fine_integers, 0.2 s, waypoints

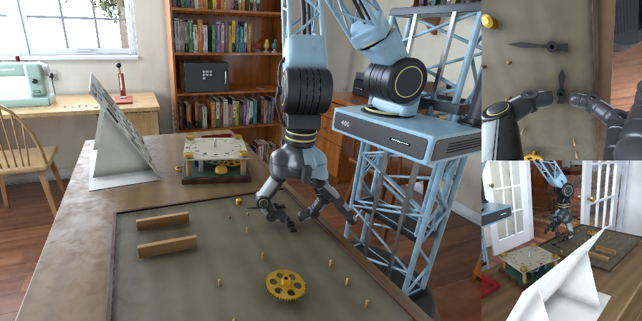R 551 203 26, -1 -2 -100, -94 34 0, 24, tips 0 -25 158, 30 125 157, 0 22 160, -30 124 157. Base. Camera 912 663 396, -42 -83 -38, -89 45 2
55053,20281,2635,17943,-25586,228,2382,0,-2475,15817,3034,12465,15688,0,2237,16021,-3034,12391,15738,0,0,0

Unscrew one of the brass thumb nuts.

55071,20162,6170,17949,-25584,225,2411,0,-2549,15819,3034,12510,15689,0,2198,16016,-3034,12425,15707,5,-1,0
